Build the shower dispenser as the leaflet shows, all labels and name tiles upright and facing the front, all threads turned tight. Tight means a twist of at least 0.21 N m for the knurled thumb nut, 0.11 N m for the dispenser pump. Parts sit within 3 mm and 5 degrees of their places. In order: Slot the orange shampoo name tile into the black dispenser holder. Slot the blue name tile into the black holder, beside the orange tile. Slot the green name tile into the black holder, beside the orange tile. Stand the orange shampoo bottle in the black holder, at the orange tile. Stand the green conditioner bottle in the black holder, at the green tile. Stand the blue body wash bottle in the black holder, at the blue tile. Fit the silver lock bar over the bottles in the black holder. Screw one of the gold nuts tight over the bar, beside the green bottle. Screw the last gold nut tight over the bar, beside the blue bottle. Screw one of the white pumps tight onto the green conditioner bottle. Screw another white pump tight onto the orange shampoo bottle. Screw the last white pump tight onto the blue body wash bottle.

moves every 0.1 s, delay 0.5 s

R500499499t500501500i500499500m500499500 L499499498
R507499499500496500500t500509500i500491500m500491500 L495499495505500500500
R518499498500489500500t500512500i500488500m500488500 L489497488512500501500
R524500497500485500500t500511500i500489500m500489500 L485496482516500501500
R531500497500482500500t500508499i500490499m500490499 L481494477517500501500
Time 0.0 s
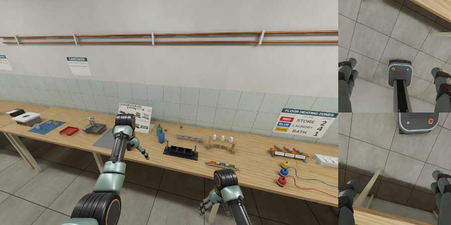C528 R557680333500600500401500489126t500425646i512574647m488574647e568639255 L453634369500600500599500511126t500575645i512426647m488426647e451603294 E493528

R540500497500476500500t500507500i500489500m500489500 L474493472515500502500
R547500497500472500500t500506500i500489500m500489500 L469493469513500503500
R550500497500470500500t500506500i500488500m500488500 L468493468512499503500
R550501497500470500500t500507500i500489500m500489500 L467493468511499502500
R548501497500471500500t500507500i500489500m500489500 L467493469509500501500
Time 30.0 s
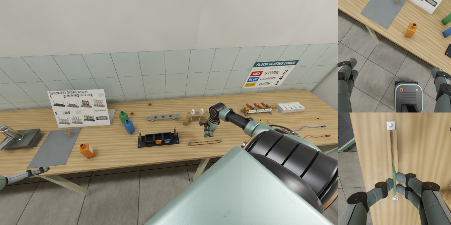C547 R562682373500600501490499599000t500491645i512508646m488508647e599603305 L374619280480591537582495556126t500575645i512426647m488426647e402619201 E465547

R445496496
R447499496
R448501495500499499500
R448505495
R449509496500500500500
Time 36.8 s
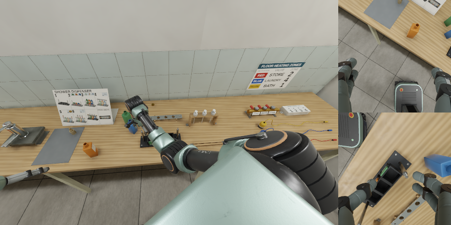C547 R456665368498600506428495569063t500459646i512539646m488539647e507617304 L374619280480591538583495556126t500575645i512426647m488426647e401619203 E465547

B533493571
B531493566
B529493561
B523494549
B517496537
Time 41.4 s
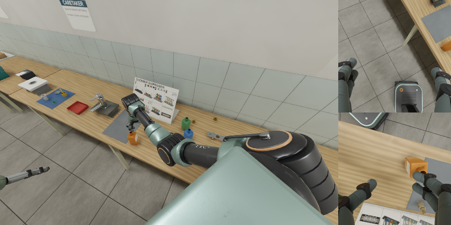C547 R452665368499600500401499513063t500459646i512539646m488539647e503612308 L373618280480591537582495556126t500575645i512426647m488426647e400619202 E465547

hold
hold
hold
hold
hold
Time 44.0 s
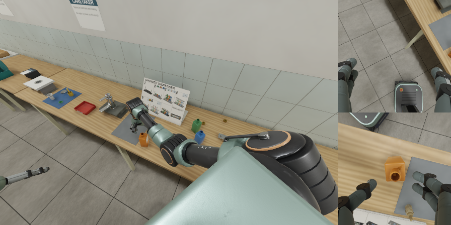C547 R456673369500600500401500514063t500459646i512539646m488539647e507613307 L374619280480591537582495556126t500575645i512426647m488426647e402619201 E465547

R501523499
R500522500
R500521500
R501519499
R502511499
R502503499
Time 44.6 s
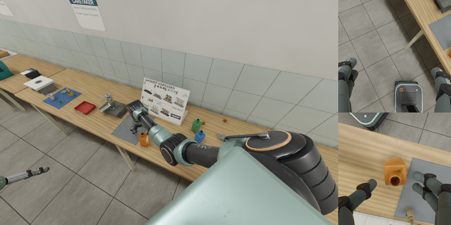C547 R456680369500600500401500514063t500459646i512539646m488539647e507613308 L374619280480591537582495556126t500575645i512426647m488426647e402619201 E465547

R501499499
hold
Rt500504500i500496500m500496500
Rt500505500i500495500m500495500
Rt500505500m500495500
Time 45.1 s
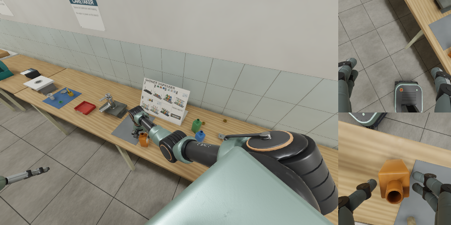C547 R456688369500600500401500514063t500459646i512539646m488539647e507611310 L374619280480591537582495556126t500575645i512426647m488426647e402619201 E465547

Rt500505500i500495500m500495500
Rt500505500i500495500m500495500
Rt500505500i500495500m500495500
Rt500505500i500495500m500495500
Rt500501500i500499500m500499500
Rt500507498i500496499m500495499
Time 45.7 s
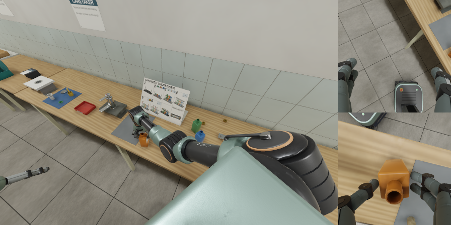C547 R456688369500600500401500514053t500464646i512535646m488535647e507611310 L374619280480591537582495556126t500575645i512426647m488426647e402619201 E465547

R501498500t500514496i500491498m500490497
R501495500t500518495i500487497m500487497
R502485499m500487497
R502478498i500487497m500486497
R501475499
R501477499
R501486499
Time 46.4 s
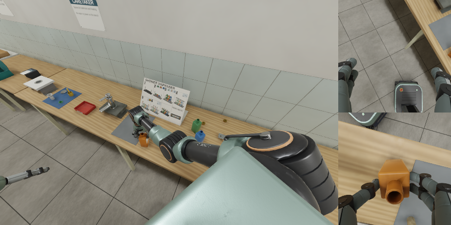C547 R456688369500600500401500514045t500469645i512531646m488531647e507611310 L374619280480591537582495556126t500575645i512426647m488426647e402619201 E465547

hold
hold
hold
B498493498
B493482493
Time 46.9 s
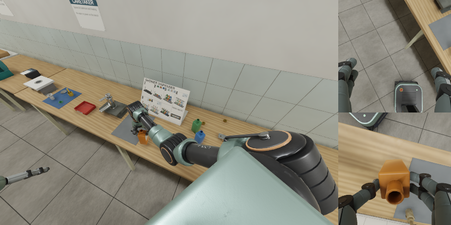C547 R456677369500600500401500514045t500469645i512531646m488531647e507613308 L374619280480591537582495556126t500575645i512426647m488426647e402619201 E465547

R504498500 B488468488
B483457484
B480449482
B478445480
B478444479
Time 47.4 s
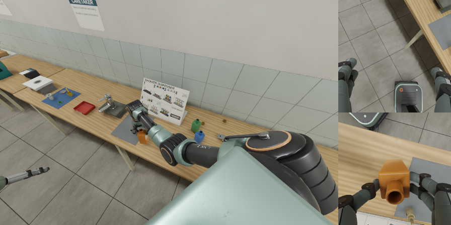C547 R457677369501600500401501514045t500469645i512531646m488531647e508613308 L376620280481591538582494556126t500575645i512426647m488426647e404619201 E465547

B479447480
B481453482
B485461485
B489471489
B494483494
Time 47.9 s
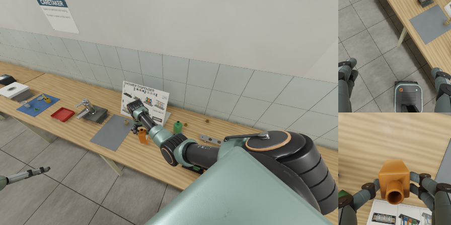C547 R455677368499600500401500514045t500469645i512531646m488531647e502613306 L374618279480591537583495556126t500575645i512426647m488426647e398619199 E465547

hold
hold
hold
hold
hold
